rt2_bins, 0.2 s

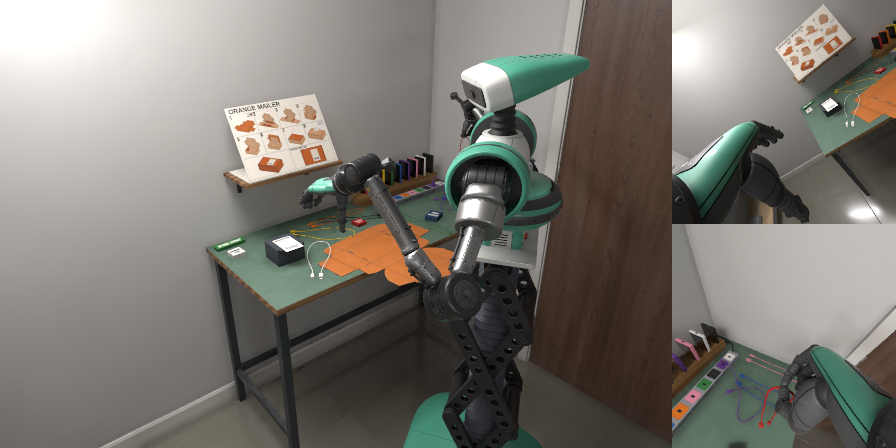R 200 -751 1213, 36 -19 -91, -48 -88 -1, 0, tips 17 40 107, 19 52 108, 7 45 63, -10 43 57, -22 42 51. L 370 342 1287, 24 -13 -96, -84 46 -27, 96, tips 15 12 123, 21 -106 124, 4 -106 125, -13 -107 122, -28 -104 102. Base. Camera -86 1332 1763, 37 -83 -42, -92 -38 -4

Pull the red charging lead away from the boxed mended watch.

0 128 128 128 128 128 128 255 128 128 128 128 128 128 128 128 128 128 128 128 128 128 128 128 128 128 128 128 128 0 128 128 128 128 128 128 128 128 128 128 128 128 128 128 128 128 128 128
